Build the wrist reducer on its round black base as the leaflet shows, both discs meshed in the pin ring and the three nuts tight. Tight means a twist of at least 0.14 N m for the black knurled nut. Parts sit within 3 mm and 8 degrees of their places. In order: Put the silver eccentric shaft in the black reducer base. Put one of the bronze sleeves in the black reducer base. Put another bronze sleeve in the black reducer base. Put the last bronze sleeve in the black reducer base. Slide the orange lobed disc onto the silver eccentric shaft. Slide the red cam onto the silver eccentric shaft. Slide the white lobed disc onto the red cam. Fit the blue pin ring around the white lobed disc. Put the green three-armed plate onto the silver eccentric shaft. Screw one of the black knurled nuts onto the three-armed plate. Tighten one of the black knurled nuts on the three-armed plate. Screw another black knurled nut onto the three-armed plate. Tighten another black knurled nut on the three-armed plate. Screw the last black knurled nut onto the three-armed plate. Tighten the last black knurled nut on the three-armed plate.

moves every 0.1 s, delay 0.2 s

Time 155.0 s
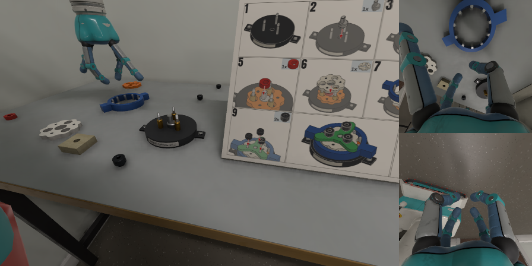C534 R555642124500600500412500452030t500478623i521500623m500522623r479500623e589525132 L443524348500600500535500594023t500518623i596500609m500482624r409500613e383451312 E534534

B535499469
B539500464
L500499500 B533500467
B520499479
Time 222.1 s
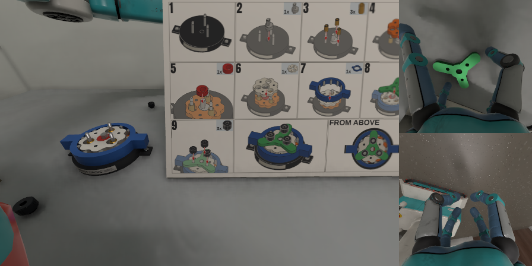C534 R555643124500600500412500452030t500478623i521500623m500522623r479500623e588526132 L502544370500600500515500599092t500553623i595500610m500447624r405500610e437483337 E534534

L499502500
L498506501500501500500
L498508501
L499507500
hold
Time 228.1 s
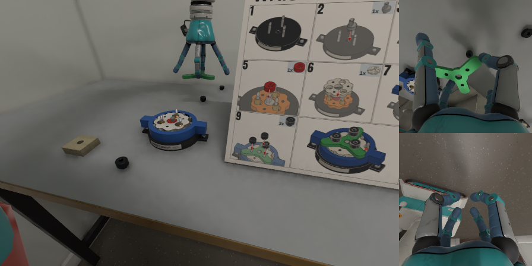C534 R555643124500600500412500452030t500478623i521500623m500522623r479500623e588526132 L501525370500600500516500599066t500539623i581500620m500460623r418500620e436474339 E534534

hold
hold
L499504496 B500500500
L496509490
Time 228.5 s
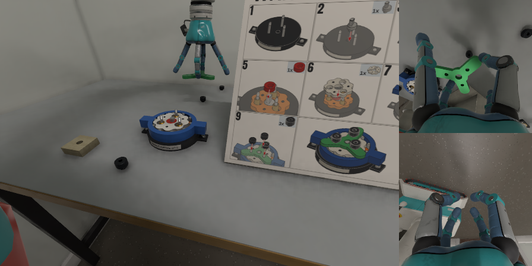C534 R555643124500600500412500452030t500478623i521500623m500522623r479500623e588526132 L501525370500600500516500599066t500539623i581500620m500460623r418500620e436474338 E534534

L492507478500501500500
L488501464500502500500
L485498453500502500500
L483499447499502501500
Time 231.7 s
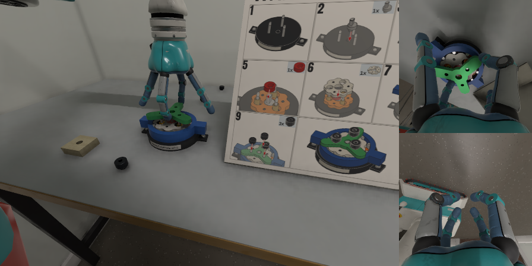C534 R555643124500600500412500452030t500478623i521500623m500522623r479500623e588526132 L487534325499600499523501597066t500539623i581500620m500460623r418500620e415477335 E534534

L500504499
L499504499
L499504500
L500504500
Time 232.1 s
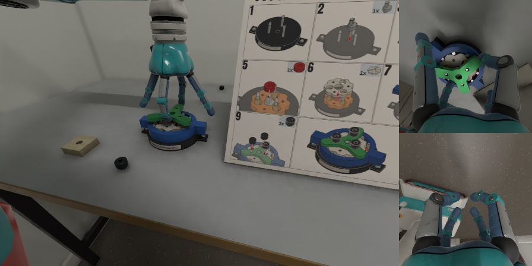C534 R555643124500600500412500452030t500478623i521500623m500522623r479500623e588526132 L487536325499600499523501597066t500539623i581500620m500460623r418500620e415478335 E534534

L500502499
hold
L500499500
hold
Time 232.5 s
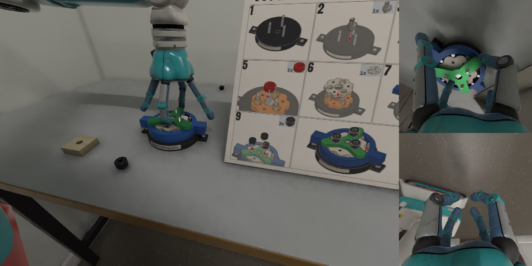C534 R555643124500600500412500452030t500478623i521500623m500522623r479500623e588526132 L487538325499600499523501597066t500540623i581500620m500460623r418500620e415479334 E534534

hold
Lt500489498i503500498m500517497r499500499
Lt500496499i501500499m500506499r499500500
Lt500501500i501500500m500499500
Lt500502500m500498500
Lt500503500m500497500r501500501
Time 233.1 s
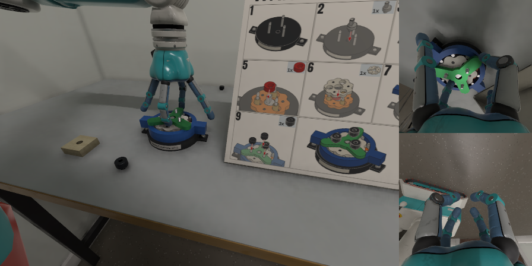C534 R555643124500600500412500452030t500478623i521500623m500522623r479500623e588526132 L487538325499600499523501597068t500540623i580500621m500459623r418500619e415479334 E534534

Lt500504500m500496500
Lt500506500i507500495m500495500r494500496
Li511500492r491500494
Li511500492m500498500r493500495
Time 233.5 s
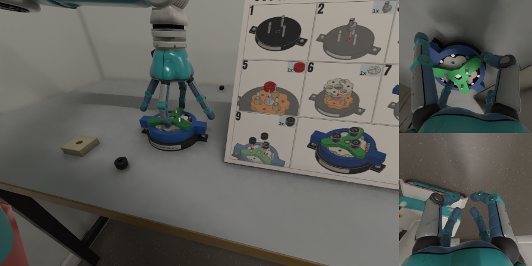C534 R555643124500600500412500452030t500478623i521500623m500522623r479500623e588526132 L487538325499600499523501597075t500544623i582500620m500455623r418500619e415479334 E534534

Li509500493r491500493
hold
Li503500497r494500495
hold
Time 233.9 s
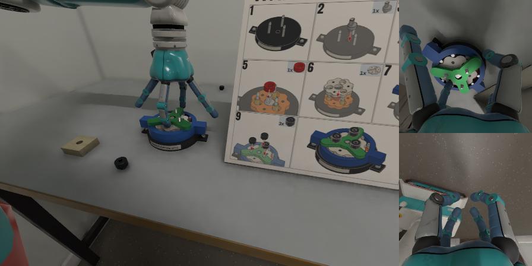C534 R555643124500600500412500452030t500478623i521500623m500522623r479500623e588526132 L487538325499600499523501597082t500548623i594500611m500453623r409500613e415479334 E534534

Lr498500498
Li501500499
L500497500
L500490500r498500498
L499481500
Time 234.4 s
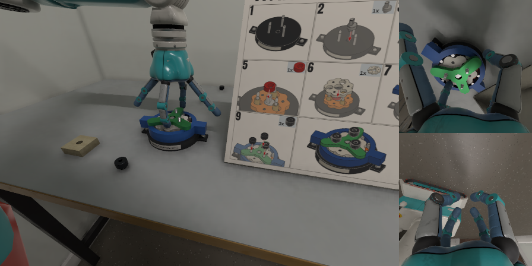C534 R555643124500600500412500452030t500478623i521500623m500522623r479500623e588526132 L487538325499600499523501597082t500548623i596500609m500453623r405500610e415479334 E534534

L499474499
L500472499
L500481500
L500492500
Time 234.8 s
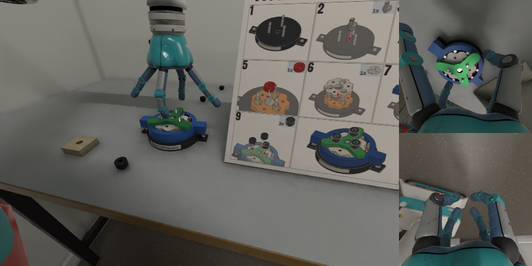C534 R555643124500600500412500452030t500478623i521500623m500522623r479500623e588526132 L487531325500600499523501597082t500548623i596500609m500453623r406500610e415476335 E534534

L500498500
hold
hold
Lt500504501i497500502m500496501r501500500
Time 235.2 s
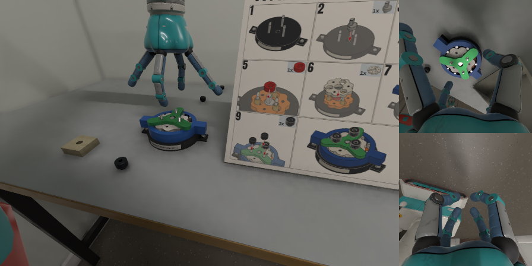C534 R555643124500600500412500452030t500478623i521500623m500522623r479500623e588526132 L487526325499600499523501597082t500548623i596500609m500453623r406500610e415473335 E534534

Lt500511502i490500508m500488502r508500506
Lt500518501i482500512m500480501r516500510
Lt500517500i481500512m500480499r517500510
Lt500514498i485500508m500486498r512500505
Li492500504
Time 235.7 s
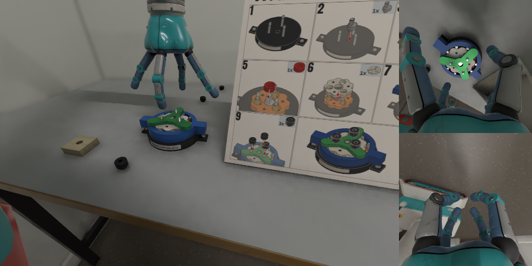C534 R555643124500600500412500452030t500478623i521500623m500522623r479500623e588526132 L487526325499600499523501597105t500559625i587500615m500441625r416500618e415474335 E534534

Lt500503499r501500499
hold
L500499501t500495500i495500500m500504500r503500499
L503499507500497500500t500487500i488500500m500512500r511500500
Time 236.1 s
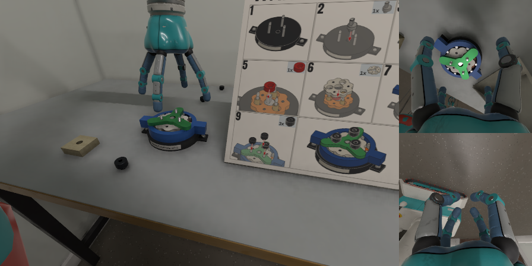C534 R555643124500600500412500452030t500478623i521500623m500522623r479500623e588526132 L487526325499600499523501597126t500573623i573500623m500428623r429500624e415474335 E534534

L506499515500494500500t500488500m500512500r512500500
L509498525500490500500t500490500i490500500m500511500r511500500
L512498535501486500500t500494500i490500500m500511500r511500500
L516498544501482500500t500496500i489500500m500511500r511500500
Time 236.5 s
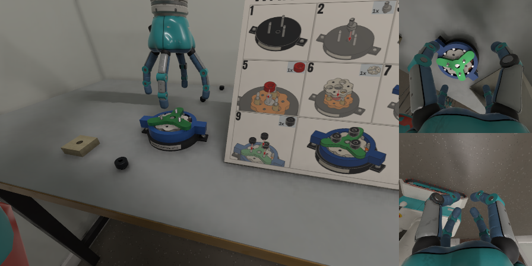C534 R555643124500600500412500452030t500478623i521500623m500522623r479500623e588526132 L488526328499600499519501598110t500562623i563500624m500438624r438500624e416474335 E534534

L519498551501479500500t500496500i490500500m500511500r511500500
L520498555501478500500t500494500i490500500m500511500r511500500
L520500555501478499500t500492500i489500500m500511500r511500500
L518509548501480499500t500492500i489500500m500511500r512500500
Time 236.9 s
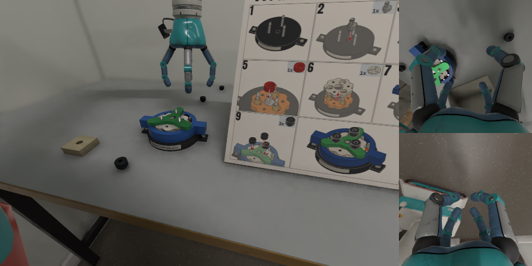C534 R555643124500600500412500452030t500478623i521500623m500522623r479500623e588526132 L495526347499600499492501600091t500555623i551500624m500450624r451500624e423475337 E534534

L514520539501484500500t500491500i488500500m500512500r512500500
L509528525502490500500t500492500i488500500m500512500r512500500
L504530512t500489500i489500500m500506500r506500500
L501525504501499500500t500488500i494500500m500506500r505500500
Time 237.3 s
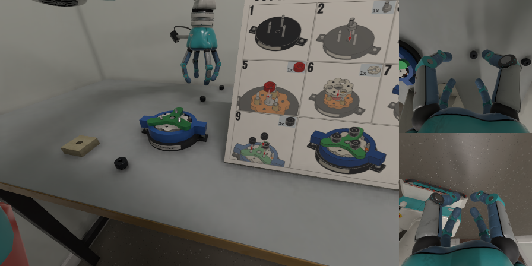C534 R555643124500600500412500452030t500478623i521500623m500522623r479500623e588526132 L503530368500600499463501593068t500545623i538500624m500463624r464500624e437478338 E534534

L500516501t500488500i496500500
L500508499t500497499i492500498m500508498r508500498
Lt500497500i499500500m500501500r501500500
Lt500498500m500499500
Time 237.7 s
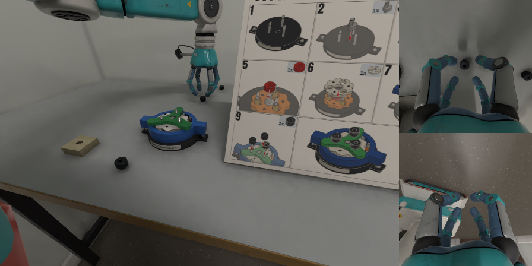C534 R555643124500600500412500452030t500478623i521500623m500522623r479500623e588526132 L504541372500600500460500591046t500531623i529500624m500472624r471500624e440483338 E534534

Li502500500
Lr499500500
hold
hold
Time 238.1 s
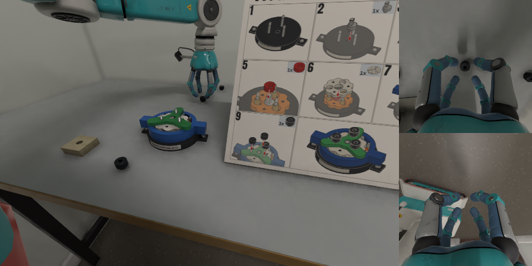C534 R555643124500600500412500452030t500478623i521500623m500522623r479500623e588526132 L504542372500600500460500592041t500528623i527500623m500473623r473500623e440483337 E534534

hold
hold
hold
hold
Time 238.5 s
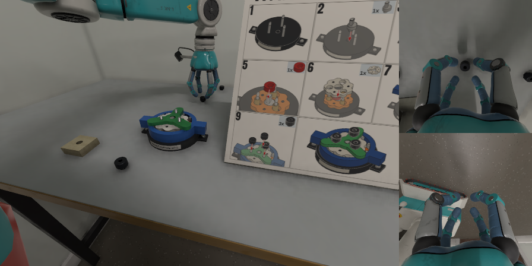C534 R555643124500600500412500452030t500478623i521500623m500522623r479500623e588526132 L504542372500600500460500592041t500528623i527500623m500473623r473500623e440483337 E534534

hold
hold
L499503500
L499507499
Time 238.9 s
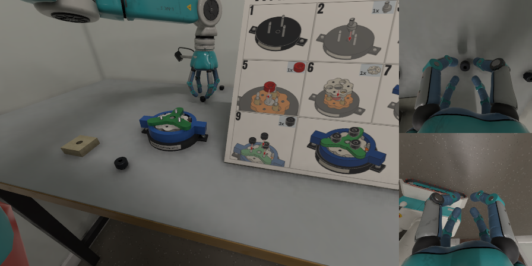C534 R555643124500600500412500452030t500478623i521500623m500522623r479500623e588526132 L504542372500600500460500592041t500528623i527500623m500473623r473500623e440483337 E534534

L499508499
L499506500
L499503500
hold
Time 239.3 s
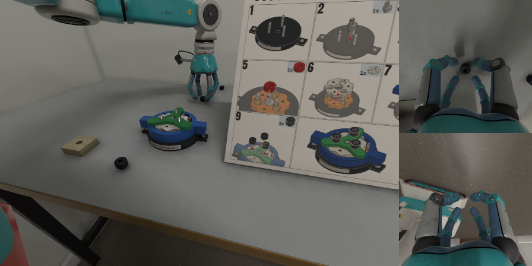C534 R555643124500600500412500452030t500478623i521500623m500522623r479500623e588526132 L504545372500600500460500592041t500528623i527500623m500473623r473500623e440484337 E534534

hold
Lt500495500i496500500m500505500r505500500
Li495500500
Lt500495500m500505500r505500500
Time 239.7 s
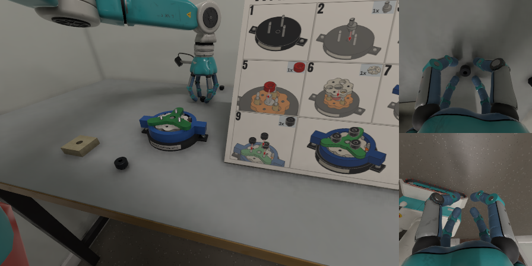C534 R555643124500600500412500452030t500478623i521500623m500522623r479500623e588526132 L504546372500600500460500592041t500528623i527500623m500473623r473500623e440485337 E534534

Lt500495500i495500500m500506500r506500500
Lt500495500i495500500m500506500r505500500
Lt500495500i495500500m500506500r506500500
Lt500495500i495500500m500506500r506500500
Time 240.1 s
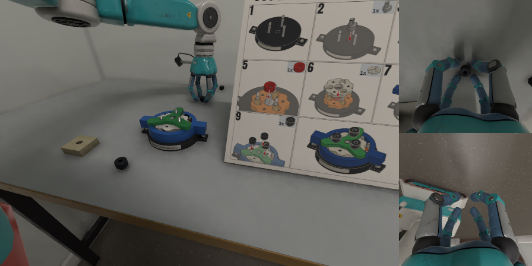C534 R555643124500600500412500452030t500478623i521500623m500522623r479500623e588526132 L504546372500600500460500592030t500521623i522500623m500478623r479500623e440485337 E534534

Lt500495500i495500500m500506500r506500500
Lt500495500i495500500m500506500r506500500
Lt500499500i495500500m500501499r501500499
Lt500496497i495500497m500507496r507500496
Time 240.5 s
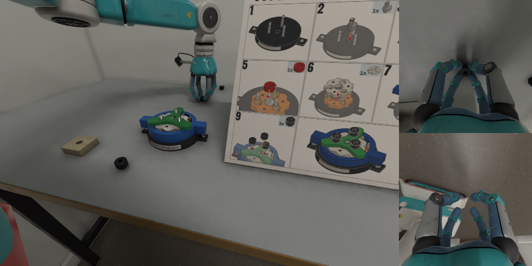C534 R555643124500600500412500452030t500478623i521500623m500522623r479500623e588526132 L504546372500600500460500592017t500515624i516500623m500484624r485500624e440485337 E534534

Lt500491495i488500494m500514493r513500493
Lt500487492i483500489m500520489r519500489
Lt500487493i482500490r519500489
L500499499i483500490
